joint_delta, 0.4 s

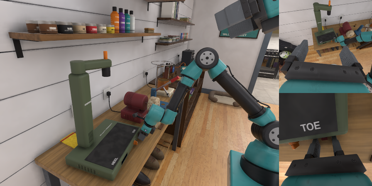R joints -12 46 119 -100 20 -83, 638 -66 22, 35 5 -93, 15 -99 0, 36. L joints -65 -25 120 -59 67 -132, 305 187 644, 87 -16 -47, -27 -95 -17, 94. Camera 303 649 628, 42 -82 -38, -88 -47 4

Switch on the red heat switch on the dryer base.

R498500500508502493475
